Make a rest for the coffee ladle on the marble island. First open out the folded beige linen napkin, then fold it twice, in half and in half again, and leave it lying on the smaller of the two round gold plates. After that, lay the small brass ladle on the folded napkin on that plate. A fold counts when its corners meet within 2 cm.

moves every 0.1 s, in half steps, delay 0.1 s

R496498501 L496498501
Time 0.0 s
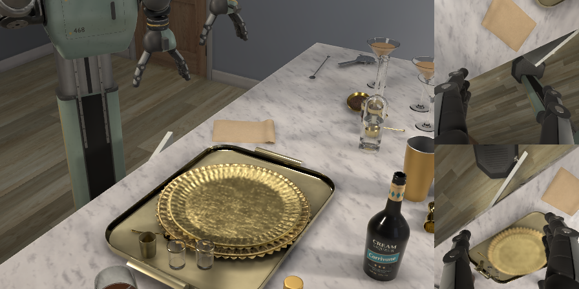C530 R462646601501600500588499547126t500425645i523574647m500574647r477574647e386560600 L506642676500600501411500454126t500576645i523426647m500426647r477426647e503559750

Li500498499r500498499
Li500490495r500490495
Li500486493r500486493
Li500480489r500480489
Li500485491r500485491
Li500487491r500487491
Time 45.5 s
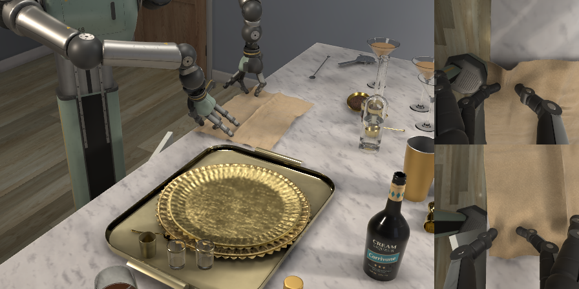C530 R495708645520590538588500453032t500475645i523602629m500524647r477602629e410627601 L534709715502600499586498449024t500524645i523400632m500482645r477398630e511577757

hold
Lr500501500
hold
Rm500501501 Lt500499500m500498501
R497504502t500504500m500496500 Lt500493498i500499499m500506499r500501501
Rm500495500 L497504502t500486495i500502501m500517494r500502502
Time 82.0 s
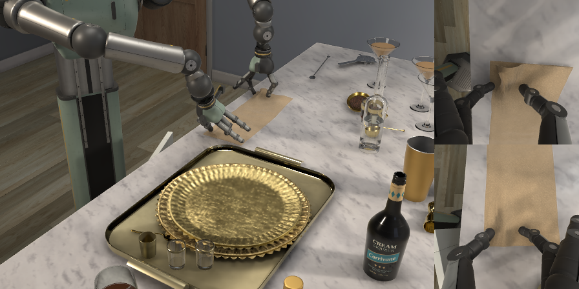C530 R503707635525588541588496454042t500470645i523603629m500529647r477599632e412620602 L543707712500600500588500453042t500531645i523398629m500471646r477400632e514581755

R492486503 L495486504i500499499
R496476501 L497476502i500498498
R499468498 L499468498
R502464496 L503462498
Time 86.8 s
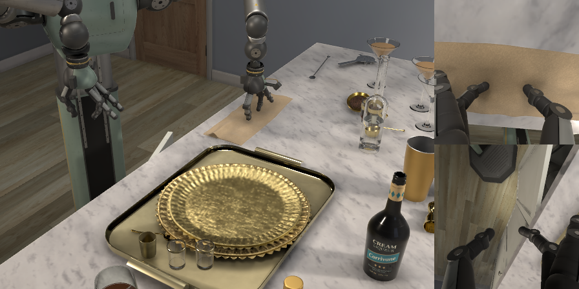C530 R406669590500600500599500487042t500469645i523603629m500529647r477599632e339573577 L534709671501600501450501414059t500538644i523399631m500461646r477398629e530596732

L498506504m500501501
L498504504t500503501
hold
Lt500503501m500500501
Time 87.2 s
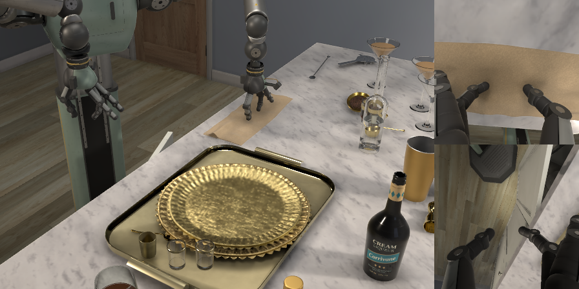C530 R407669590500600500599500487042t500469645i523603629m500529647r477599632e339573577 L534709671501600501450501414060t500539645i523399631m500462646r477398629e529596733

Lt500503501
Lt500503501m500500502
Lt500503501
Lt500501501i500498498m500501501
Lt500496500m500504500
L497504502t500495500m500505500
hold
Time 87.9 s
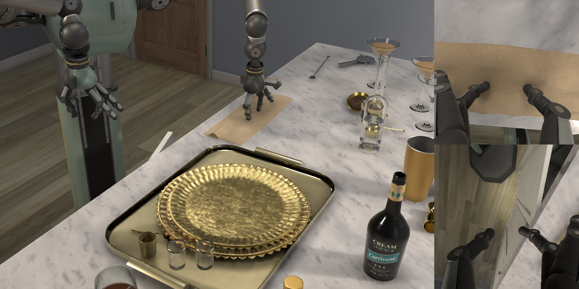C530 R407669590500600500599500487042t500469645i523603629m500529647r477599632e339573577 L534708671501600501450501414057t500538645i523400631m500463647r477398629e529596733

Lt500495500m500505500
L497502505t500495500m500505500
Lt500495500m500505500
Lt500495500m500505500
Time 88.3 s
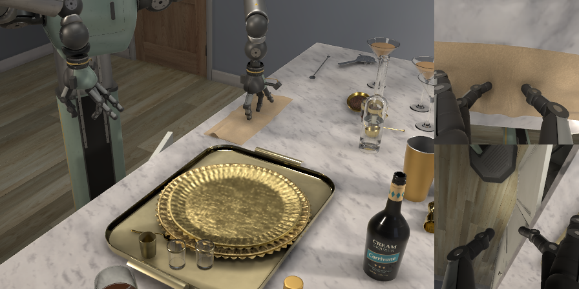C530 R407669590500600500599500487042t500469645i523603629m500529647r477599632e338573577 L534708671501600501450501414050t500535645i523400631m500467647r477398629e529596733

L497504505t500495500m500505500
Lt500494500m500505500
Lm500505500
Lt500494500m500505500
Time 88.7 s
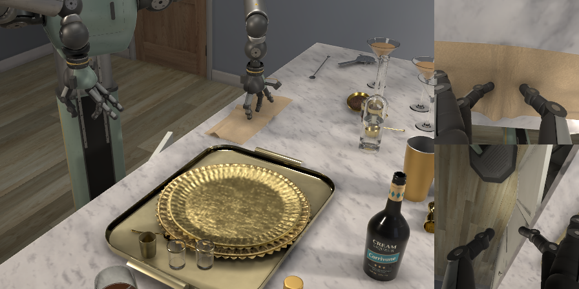C530 R407669590500600500599500487042t500469645i523603629m500529647r477599632e338573577 L534708671501600500450501414042t500531645i523400631m500471647r477398629e529596733

Lt500494500m500505500
Lt500494500m500505500
Lt500499500m500505500
L498502507m500505500
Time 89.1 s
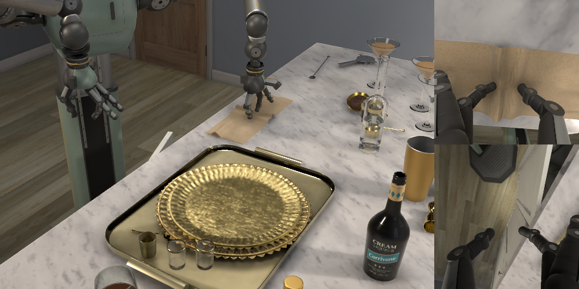C530 R407669590500600500599500487042t500469645i523603629m500529647r477599632e339573577 L534708671501600500450500414035t500528645i523400631m500476647r477398629e529597733

Lm500505500
L498504504m500505500
Lm500505500
Lm500505500
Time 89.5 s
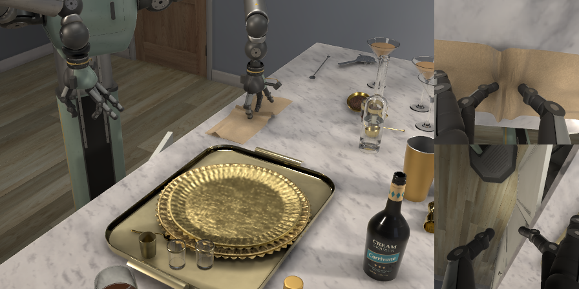C530 R407669590500600500599500487042t500469645i523603629m500529647r477599632e339573577 L534708671501600500450501414032t500529645i523400631m500480647r477398629e529596733

L497502505m500505500
Lm500505500
Lm500505500
L497504505m500506500
hold
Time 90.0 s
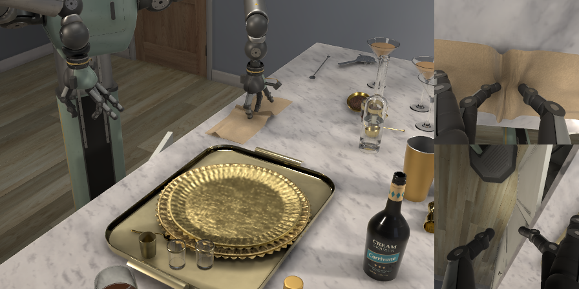C530 R407669590500600500599500487042t500469645i523603629m500529647r477599632e338573577 L534708671501600500450501414028t500530645i523400631m500484647r477398629e529596733

Lt500492498i500499499m500510496r500501501
L497504502t500483495i500501501m500522490r500506505
Lt500476492i500504504m500530483
Lt500479493i500507505m500525486r500506505
Lt500483494i500507505m500518490r500506505
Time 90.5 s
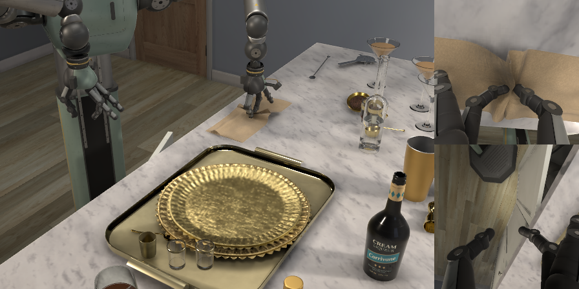C530 R407669589499600500599501487042t500469645i523603629m500529647r477599632e338573577 L534709671501600501450501414001t500519642i523403634m500500640r477403633e529596733

Li500507505r500507505
Li500507504m500519490r500507505
Lt500484494i500507504m500520489r500506504
L497500505t500483493i500506504r500506503
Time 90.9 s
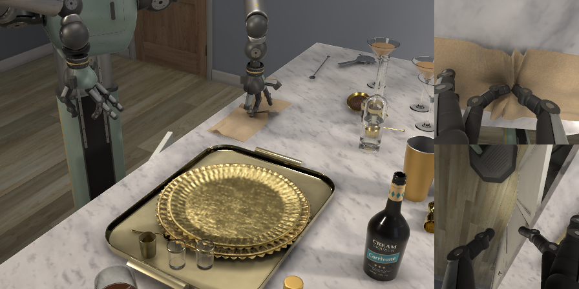C530 R407669590500600500599500487042t500469645i523603629m500529647r477599632e338573577 L534709671501600500450501414000t500518643i523412640m500500641r477410639e529596733

L497488505i500507504
L497470502i500505503m500520488r500504502
L497448502t500482493i500502501r500506503
L497432502500502500500i500501500m500520488r500506503
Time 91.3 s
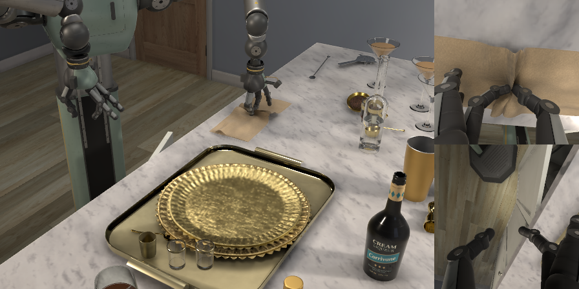C530 R407669590499600500599501487042t500469645i523603629m500529647r477599632e338573577 L534705671501600501450501414000t500517643i523419644m500500641r477416642e528595735

L497438502m500521488
L497452502501500502500i500501500m500521487r500503501
L497472502t500482492i500503501m500522487
Lt500481492
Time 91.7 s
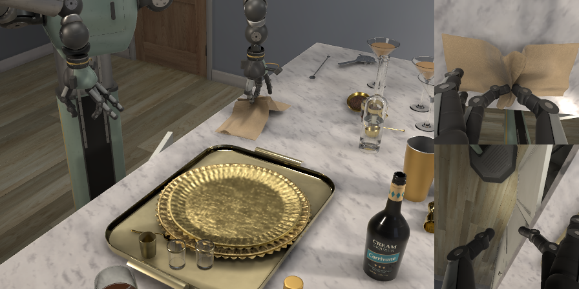C530 R407669590500600500599500487042t500469645i523603629m500529647r477599632e338573577 L534693671500600501449501414000t500517644i523420644m500500642r477422645e527591738

hold
Lm500522486
hold
hold
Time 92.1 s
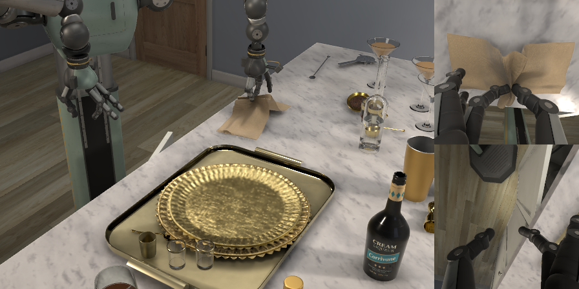C530 R407669590499600500599501487042t500469645i523603629m500529647r477599632e338573577 L534693671500600501449501414000t500517644i523422645m500500642r477422645e527591737

hold
L495498504
hold
hold
hold
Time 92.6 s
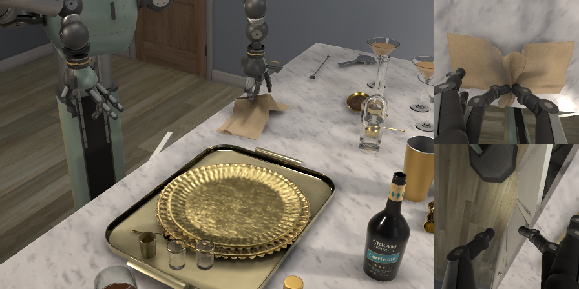C530 R407669590500600500599501487042t500469645i523603629m500529647r477599632e338573577 L534693672500600501449501414000t500517644i523422645m500500642r477422645e527591738

hold
L496478501499500498500
L496454501498500497500e487462506
L497430502496500495500e476436509
L497414502497500492500e471436512
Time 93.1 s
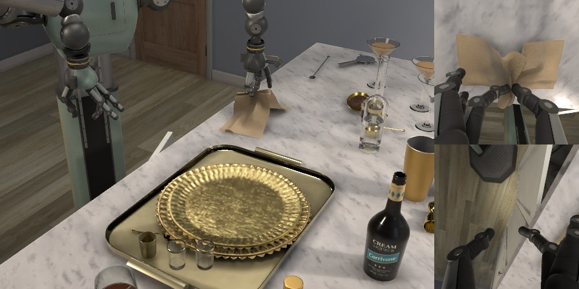C530 R407669590499600500599501487042t500469645i523603629m500529647r477599632e338573577 L534684672502600499449501414000t500517644i523422645m500500642r477422645e524583739

L496404501497500492500e468440520
L496404501495502494500e456426515
L498406497494502492500e454430513
L499412488491504492500e462454517
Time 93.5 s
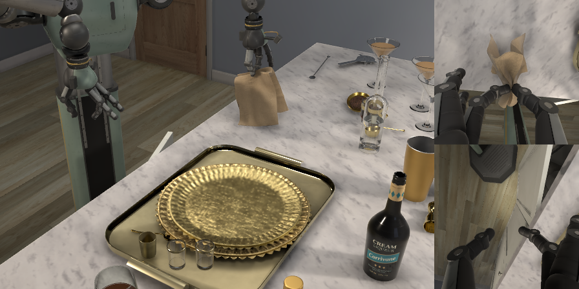C530 R407669590499600500599501487042t500469645i523603629m500529647r477599632e338573577 L534664671508600495449500414000t500517644i523422645m500500642r477422645e514569744

L500442464484510490500
L502474445474516487500
L505494435472518487500e521546517
L505500435472518487500e524552511
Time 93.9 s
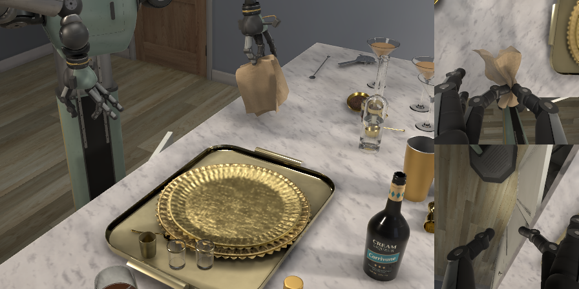C530 R407669590500600500599500487042t500469645i523603629m500529647r477599632e339573577 L535656660515596478440492420000t500517644i523422645m500500642r477422645e514571748

L505500435472518487500e521546507
L502498435473518485500e521544507
L502498438473518485500e518544504
L503500442474516487500
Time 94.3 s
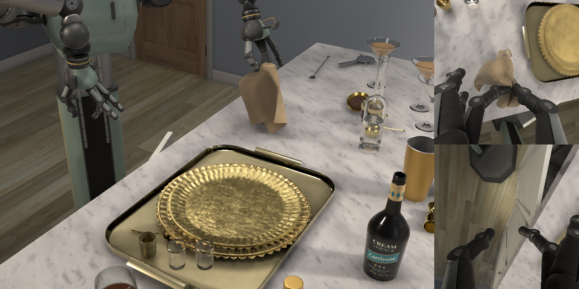C530 R407669590500600500599500487042t500469645i523603629m500529647r477599632e338573577 L537657645520588457428483432000t500517644i523422645m500500642r477422645e518581749

L501500456480512490500
L499498470485508494500
L499498486m500523486
hold
